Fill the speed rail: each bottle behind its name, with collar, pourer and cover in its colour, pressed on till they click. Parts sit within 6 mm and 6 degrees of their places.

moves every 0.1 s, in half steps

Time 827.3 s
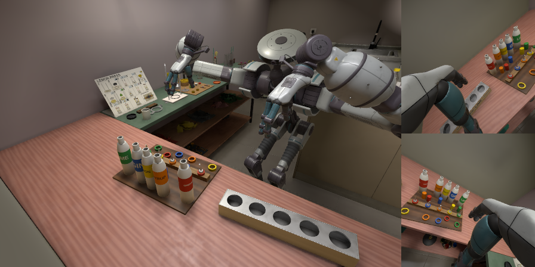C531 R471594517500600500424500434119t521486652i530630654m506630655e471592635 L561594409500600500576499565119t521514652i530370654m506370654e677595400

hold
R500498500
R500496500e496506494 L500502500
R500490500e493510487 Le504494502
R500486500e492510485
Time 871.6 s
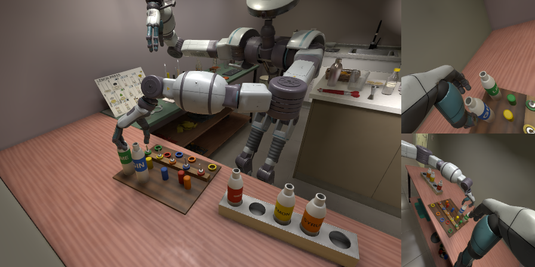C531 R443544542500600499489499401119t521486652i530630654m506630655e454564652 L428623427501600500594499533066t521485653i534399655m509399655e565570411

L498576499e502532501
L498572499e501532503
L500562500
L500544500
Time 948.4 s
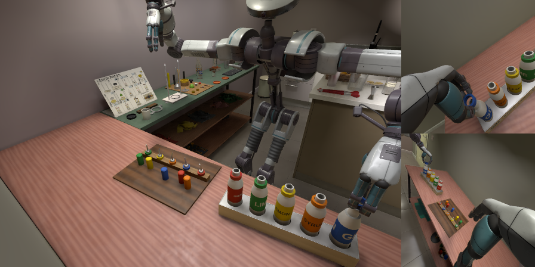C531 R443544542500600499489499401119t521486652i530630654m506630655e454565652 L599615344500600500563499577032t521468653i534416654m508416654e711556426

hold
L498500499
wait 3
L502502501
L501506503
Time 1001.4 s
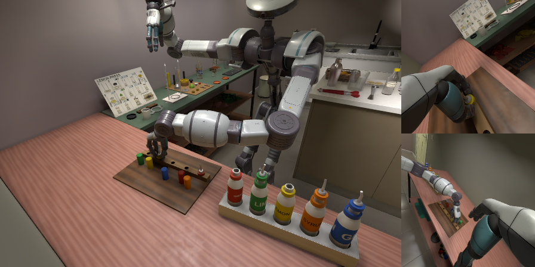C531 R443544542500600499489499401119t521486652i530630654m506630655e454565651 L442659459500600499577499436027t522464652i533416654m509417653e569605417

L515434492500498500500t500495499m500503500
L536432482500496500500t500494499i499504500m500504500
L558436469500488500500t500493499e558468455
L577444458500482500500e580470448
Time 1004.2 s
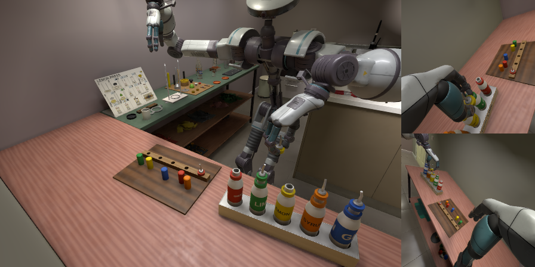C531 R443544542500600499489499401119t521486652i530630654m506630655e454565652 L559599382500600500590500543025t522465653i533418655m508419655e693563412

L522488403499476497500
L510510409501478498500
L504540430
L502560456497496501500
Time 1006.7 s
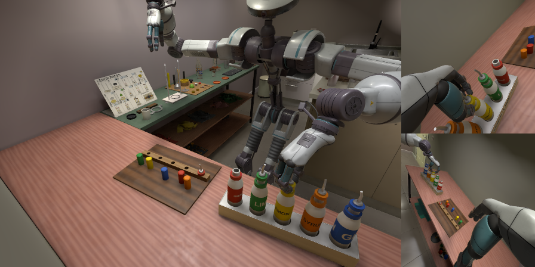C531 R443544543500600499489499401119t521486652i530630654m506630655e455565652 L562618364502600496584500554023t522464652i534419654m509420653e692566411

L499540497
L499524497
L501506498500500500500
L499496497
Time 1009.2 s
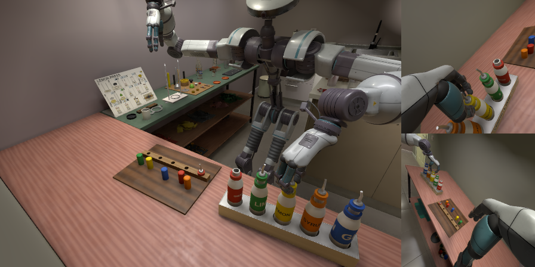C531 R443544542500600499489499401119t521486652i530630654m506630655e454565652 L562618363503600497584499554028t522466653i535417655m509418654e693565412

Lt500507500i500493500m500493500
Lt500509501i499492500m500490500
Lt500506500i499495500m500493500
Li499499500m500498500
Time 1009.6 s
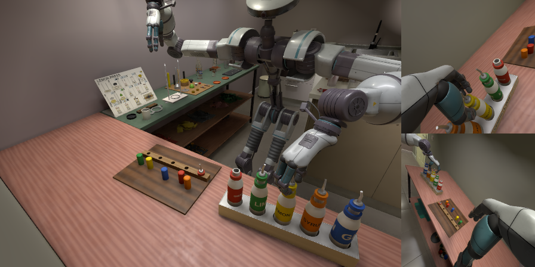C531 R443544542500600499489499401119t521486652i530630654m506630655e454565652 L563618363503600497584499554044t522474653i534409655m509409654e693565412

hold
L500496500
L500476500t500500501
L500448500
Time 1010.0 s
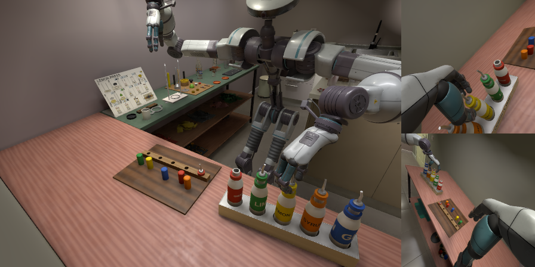C531 R443544542500600499489499401119t521486652i530630654m506630655e454565652 L563615363503600497584499554044t521474653i534410655m509410654e693565412

L500418500
L499400502e487488491
L490402511500504500500e479488487
L478416521501508498500
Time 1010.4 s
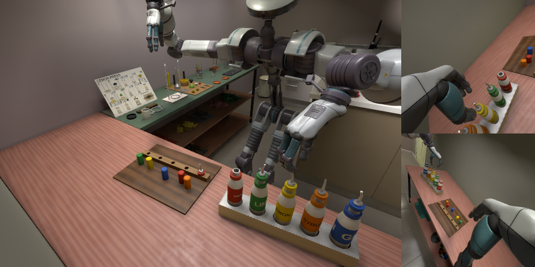C531 R443544542500600499489499401119t521486652i530630654m506630655e454565651 L561595364502600497585500553044t521474654i534410655m509410654e691563410

L461458537501516498500
L448498550501524498500
L435530562501534498500
L430542568502538501500
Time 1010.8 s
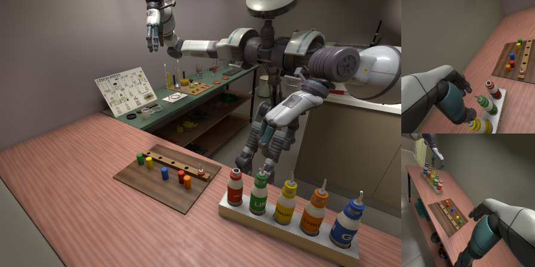C531 R443544542500600499489499401119t521486652i530630654m506630655e454565651 L549595375503600497594498535044t521474654i533410655m509410654e682565406

L426548572502540501500
L426548575502540501500e444522478
L425546574502540501500e437522477
L426546572503538499500e433526477
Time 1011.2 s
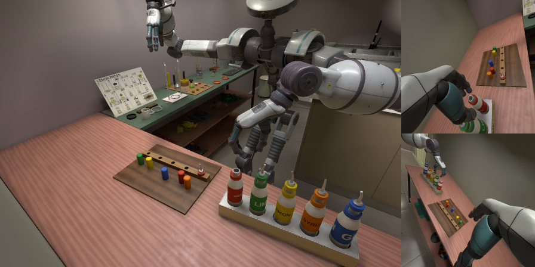C531 R443544542500600500489500401119t521486652i530630654m506630655e454565651 L533605390502600498600498506044t521474654i533410655m509410654e671570401

L427550573503538499500
L426546572502540501500
L426548572502540501500
L427548573502540501500
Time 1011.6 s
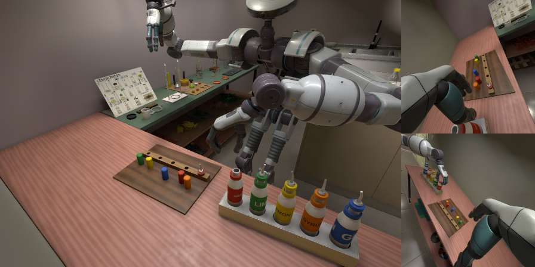C531 R443544542500600500489500401119t521486652i530630654m506630655e454565651 L517616406502600498597498477044t521474654i533410655m509410654e654578396

L427546573502538501500e414534493
L426548570502538501500e411532495
L426550570502538501500e408536501
L432558569502536501500e412540505
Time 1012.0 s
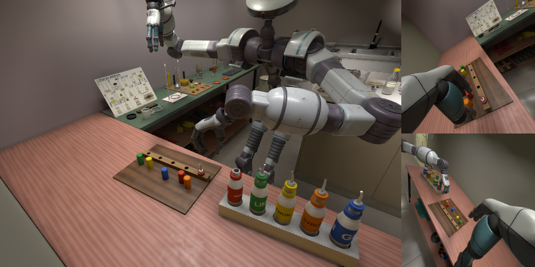C531 R443544542500600500489500401119t521486652i530630654m506630655e454565651 L501626421501600499587499451044t521474654i533410655m509410654e634586395

L446572553502526501500
L461592537500516500500
L479602519499508502500
L492598507
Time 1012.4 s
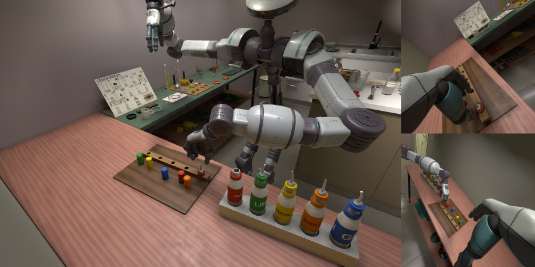C531 R443544542500600499489499401119t521486652i530630654m506630655e454565651 L494646427501600499581499441044t521474654i533410655m509410654e623595397

L502576501e507528508
L503550499e504514504
L501524498
hold
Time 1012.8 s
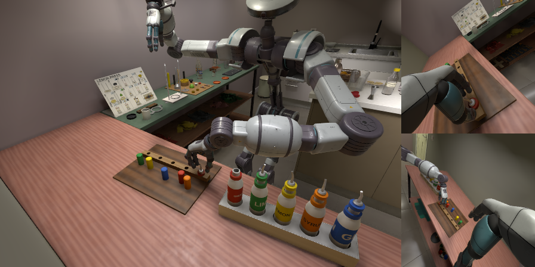C531 R443544542500600499489499401119t521486652i530630654m506630655e454565651 L494655427501600499581499441044t521474654i533410655m509410654e624600399

hold
hold
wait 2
L497512501
L497526501
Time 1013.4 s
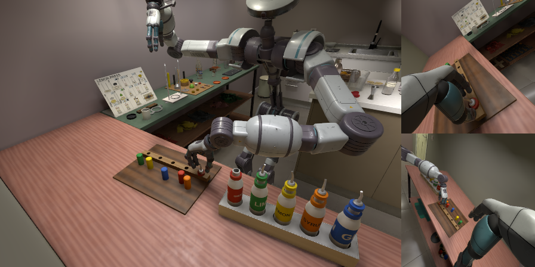C531 R443544542500600499489499401119t521486652i530630654m506630655e454565651 L494656427500600499581499441044t521474654i533410655m509410654e624600399

L497534501
L498528499
L500518500
hold
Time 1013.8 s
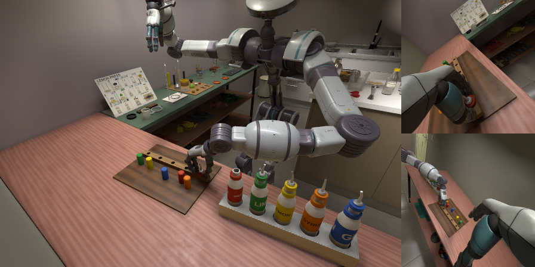C531 R443544542500600499489499401119t521486652i530630654m506630655e454565651 L493661427500600499581499441043t522474654i533410655m509410654e624603400

hold
Lt500496500i500503500m500502501
Lt500492500i500507500m500506501
Lt500489499i500510500m500509500
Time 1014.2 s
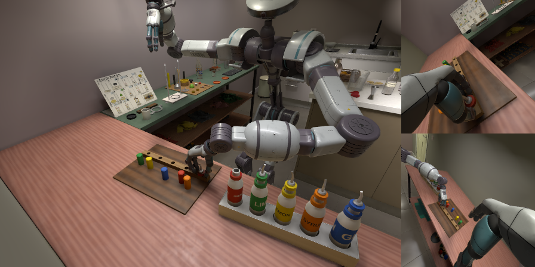C531 R443544542500600499489499401119t521486652i530630654m506630655e454565651 L494661427501600499581499441036t521471654i534414655m509413655e624603400

Lt500488500i500511500m500511500
Lt500495500i500505500m500506500
Lt500501500i500500499m500502500
Lt501495498i499503499m499501499
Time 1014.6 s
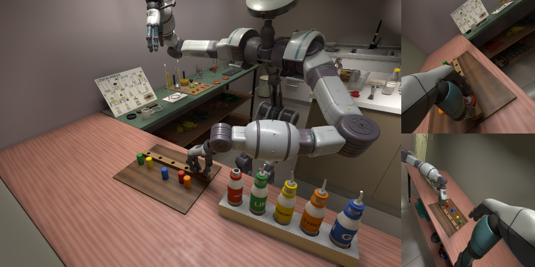C531 R443544542500600499489499401119t521486652i530630654m506630655e454565651 L493661428500600499581499441028t521467654i534418655m510419655e624603400

Lt501490497i499505498m499503498
Lt502487497i499507499m499505498
hold
L500490500i499507498
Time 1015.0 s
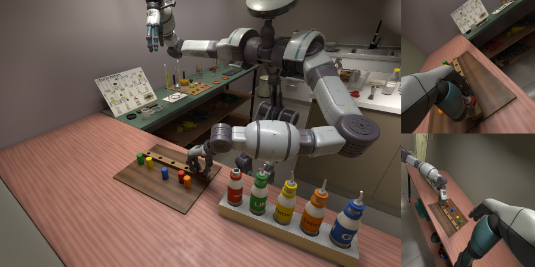C531 R443544542500600499489499401119t521486652i530630654m506630655e454565651 L494661428500600499581499441025t521465653i534419655m509420654e624603400

L500470500t501488497
L503440495500498500500
L511418488500496500500e512460486
L522410471500488500500e528452485
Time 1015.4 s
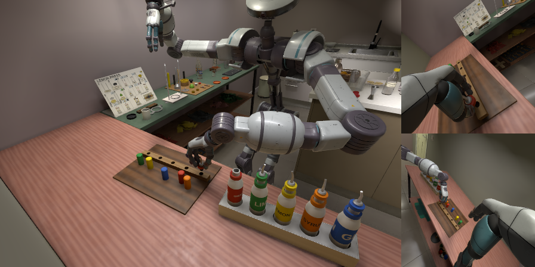C531 R443544542500600499489499401119t521486652i530630654m506630655e454565651 L495648426500600499582499443025t521465653i534419654m508420654e625598398

L533420452501476498500e547456486
L541428440503466499500e562458489
L544434435502464501500
L543432432500464500500
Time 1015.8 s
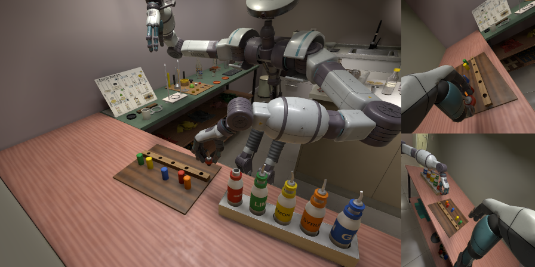C531 R443544542500600499489499401119t521486652i530630654m506630655e454565651 L504632413500600500594500465025t521465653i534419654m508420654e637589396

L544436435500464500500
L541432436500462500500
L542434434500462500500
L544434435500464500500e548460502
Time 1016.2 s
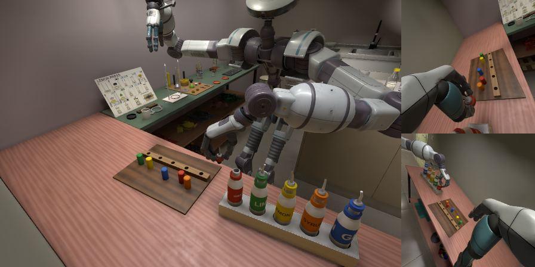C531 R443544542500600499489499401119t521486652i530630654m506630655e454565651 L513618399500600500600500492025t521465653i534419654m508420654e649582396

L544434435498464499500e546460503
L541436436498466499500e538466504
L540446439500468500500e536474505
L531468451500474500500
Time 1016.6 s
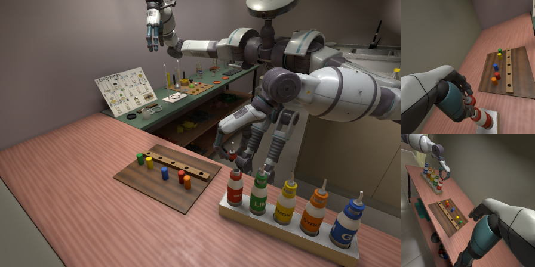C531 R443544542500600499489499401119t521486652i530630654m506630655e454565651 L522606386500600500599500516025t521465653i534419654m508420654e658574397

L522498466500484500500
L513522479498492499500
L505532491
L501526498
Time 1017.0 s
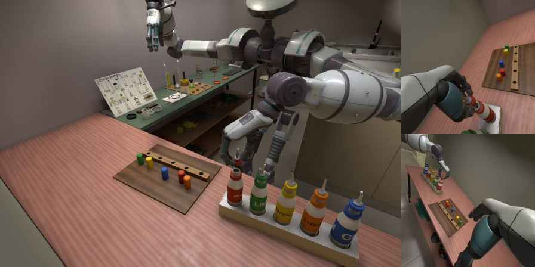C531 R443544542500600499489499401119t521486652i530630654m506630655e454565651 L525610383501600500598499522025t521465653i534419654m508420654e661574398

L499514502500500500500
hold
hold
hold
L500504500
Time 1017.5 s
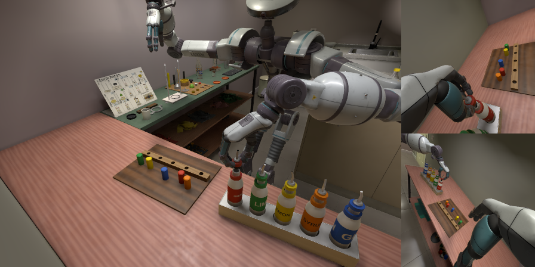C531 R443544542500600499489499401119t521486652i530630654m506630655e454565651 L525611383501600500598500522025t521465653i534419654m508420654e661575398

L500510500
L500516500
L500522500
L500528500
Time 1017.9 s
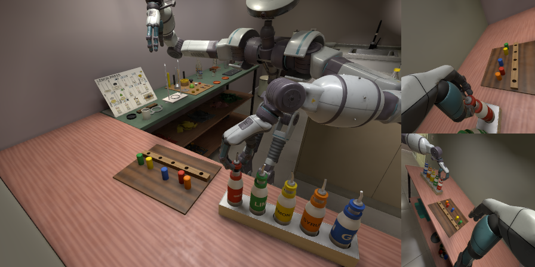C531 R443544542500600499489499401119t521486652i530630654m506630655e454565651 L525614383501600500598499522025t521465653i534419654m508420654e662576398

L500530500
L500520500
hold
L500504500
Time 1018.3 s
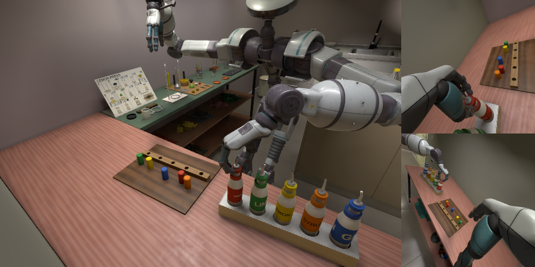C531 R443544542500600499489499401119t521486652i530630654m506630655e454565651 L525618383500600500598500522025t520465653i534419654m508420654e662577398

hold
L500506500t501485496i499509498m500506498
L500518500t503472491i498515496m500512495
L500530500t505461485i497521494m500517493
L500540500i497521493m499517493
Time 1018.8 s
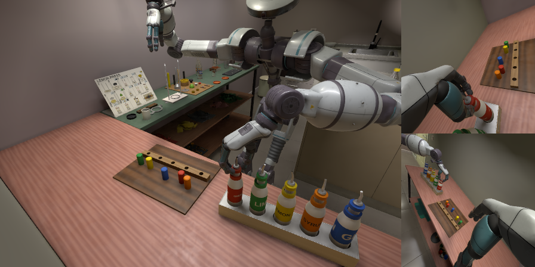C531 R443544543500600499489499401119t521486652i530630654m506630655e454565651 L525618383500600499598500522023t520464653i534420654m509421653e662577399

L500548500t506461485m499517493
Lt506462485
L499542497
L499526497
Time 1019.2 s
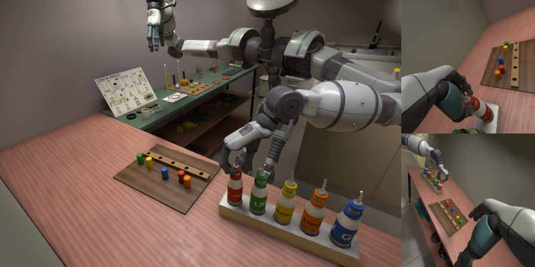C531 R443544543500600499489499401119t521486652i530630654m506630655e454565652 L525619383499600499597501522023t519464652i534420654m509421653e662578399

L499508497e503494499
L498498499
L500492500500500500500
L502492501
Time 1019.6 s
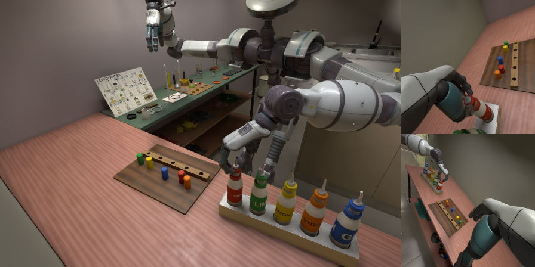C531 R442544542500600500489500401119t521486652i530630654m506630655e454565651 L524618383500600500598500522023t519464653i534420654m509421654e662577398

L502492501
Lt506464486i497519494m499516493
hold
hold
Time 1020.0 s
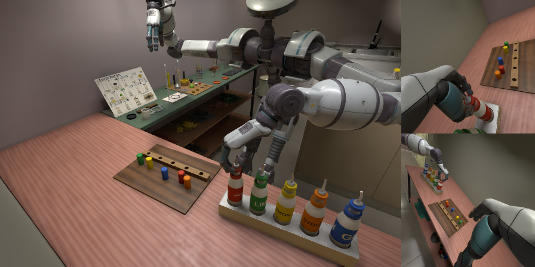C531 R443544542500600499489499401119t521486652i530630654m506630655e454565651 L525617383500600499597500522023t520464653i534420655m508421654e663576399

Lt506465487
hold
hold
Lt505466488i497519494m500515494
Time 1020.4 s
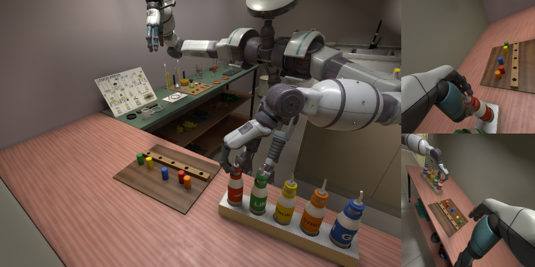C531 R443544542500600499489499401119t521486652i530630654m506630655e454565651 L525617383500600499598500522023t520464653i534420655m508421654e663576399

hold
hold
L503502499502500501500t505467488i497518494
L504504500t505468488
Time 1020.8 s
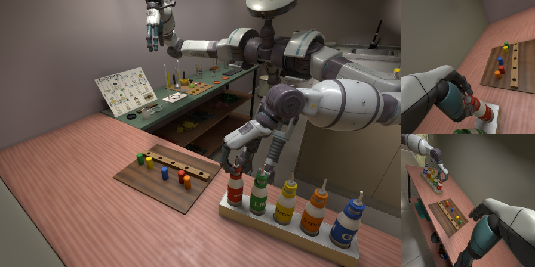C531 R443544542500600499489499401119t521486652i530630654m506630655e454565651 L525617383500600500597500522023t520464653i534420655m509421654e663576399

L504506500
L502506501
L500504500
hold
hold
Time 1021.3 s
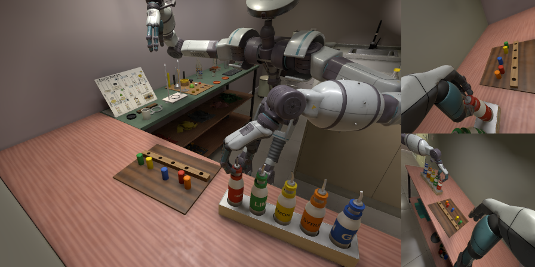C531 R443544542500600499489499401119t521486652i530630654m506630655e454565651 L525618383499600500597501522023t520464653i534420655m509421654e663576399

Lt502482495i499510497m500508497
Lt500498500i500501500m500501500
Lt500501500i500499500m500499500
hold
Lt500500499i500499500m500499500
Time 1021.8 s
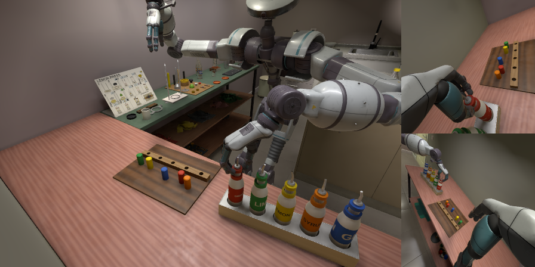C531 R443544542500600499489499401119t521486652i530630654m506630655e454565651 L525618383499600500597501522027t519467653i534418655m509419654e663576399

Li500499500m500499500
Lt500503500i500495500m500495500
Lt501507500i499492499m500491500
Lt502507500i499494499m500491500
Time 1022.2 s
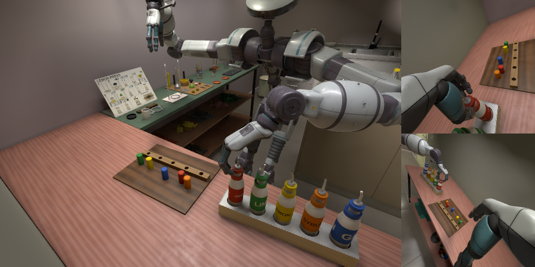C531 R443544542500600499489499401119t521486652i530630654m506630655e454565651 L525619383500600500597500522038t520471653i534412654m509413654e663576399

Lt502504500i499498500m500496500
L500490500t501500500
L500468500m500502500
L500442500
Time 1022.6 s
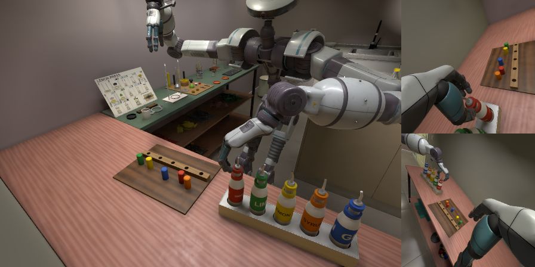C531 R443544542500600499489499401119t521486652i530630654m506630655e454565651 L525614383499600500597501522041t521473653i533412655m509411654e663576399

L500420500
L496416503
L486430511
L467464521e462490490
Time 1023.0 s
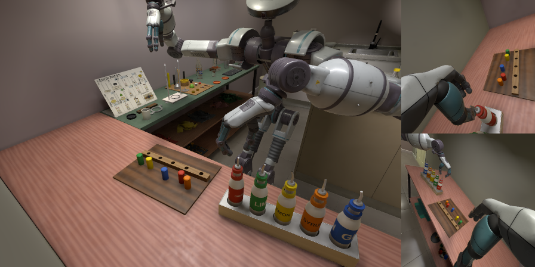C531 R443544542500600499489499401119t521486652i530630654m506630655e454565651 L523598384499600500597501522040t521473653i533412655m509412654e660573397

L447500534500498500500
L431524544
L420540552500496500500
L417542554498496499500
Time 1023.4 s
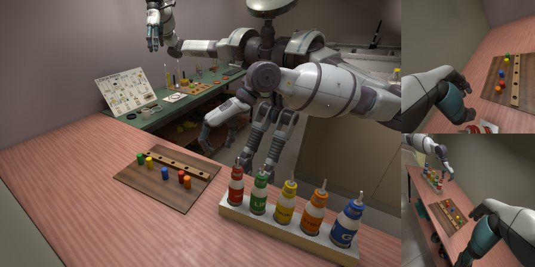C531 R443544542500600500489500401119t521486652i530630654m506630655e454565651 L508604393500600500597500524040t521473653i533412655m509412654e647575395

L417544554498496499500e418520494
L418544555500496500500e419520497
L418542555500496500500e419524502
L418544555500496500500e417526505
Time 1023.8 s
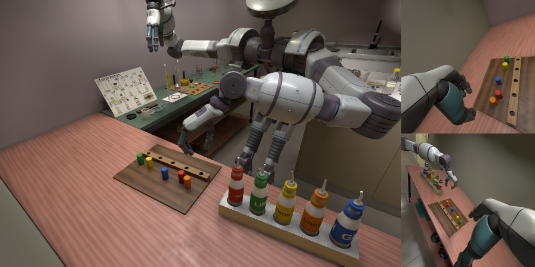C531 R443544542500600500489500401119t521486652i530630654m506630655e454565651 L490613405501600500596499527040t521472653i533412655m509412654e629580394

L418542553499496502500
L418546553
L417544554499496502500
L418544555e413522521
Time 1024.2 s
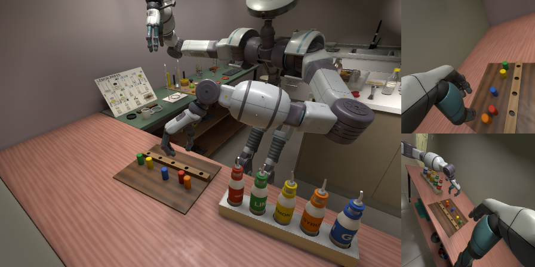C531 R443544542500600500489500401119t521486652i530630654m506630655e454565651 L472623416501600500595499530040t521472653i533412655m509412654e610586396

L418546555500496500500e414520524
L422546553
L429558547500496500500
L444568536
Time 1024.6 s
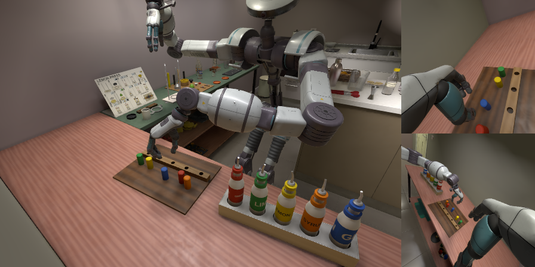C531 R443544542500600500489500401119t521486652i530630654m506630655e454565651 L456634426502600501595498533040t521472653i533412655m509412654e592591402

L461582523
L481580511e488534514
L496560504499500502500
L501532498
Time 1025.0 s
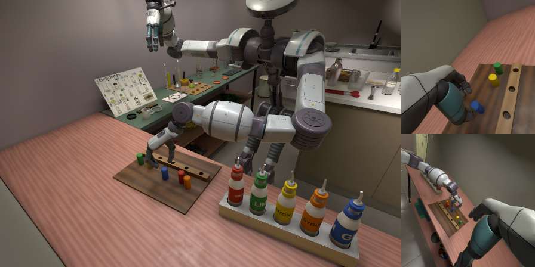C531 R443544542500600499489499401119t521486652i530630654m506630655e454565651 L452647428501600500595499533040t521472653i533412655m509412654e587598405

L502516501
hold
L500500500
hold
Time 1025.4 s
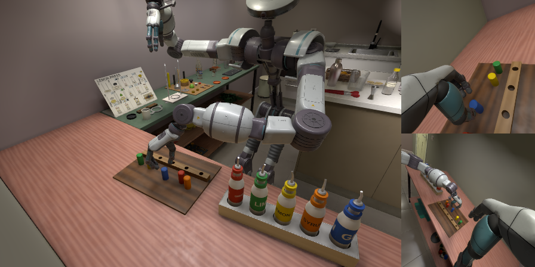C531 R443544542500600499489499401119t521486652i530630654m506630655e454565651 L452649429501600500595499533040t521472653i533412655m509412654e588599406

L501506498
L501520498
L503532499
L502538501
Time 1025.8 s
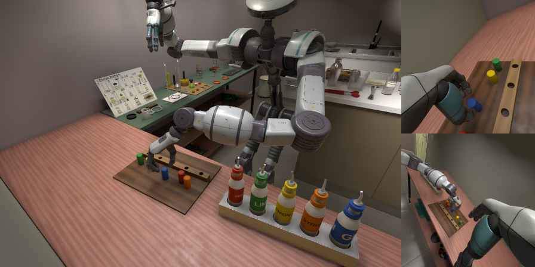C531 R443544542500600499489499401119t521486652i530630654m506630655e454565651 L453654428501600500595499533040t521472653i533412655m509412654e588601406

L499538502
L499536502
L498526499
L500514500
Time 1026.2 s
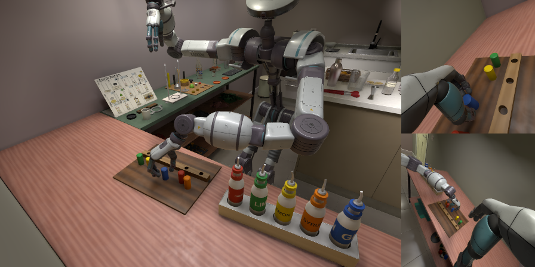C531 R443544542500600499489499401119t521486652i530630654m506630655e454565651 L453660428501600500595499533040t521472653i533412655m509412654e589605408

hold
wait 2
Lt500499500i500503500m500502500
Lt500495500i500507500m500506500
Lt500492501i500510500m500509501
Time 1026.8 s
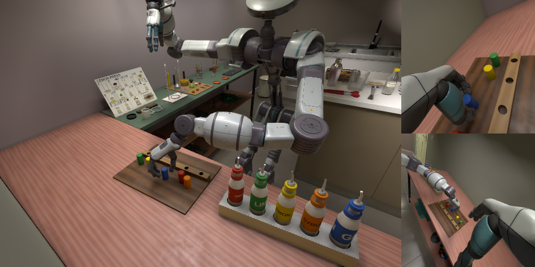C531 R443544542500600499489499401119t521486652i530630654m506630655e454565651 L453660428501600500595499533037t521471653i533415655m509414654e589605408

Lt500490501i500511500m500511501
Lt500490500i500505500m500505500
Lt500499500m500505500
Lt501497499i500503499m500502499
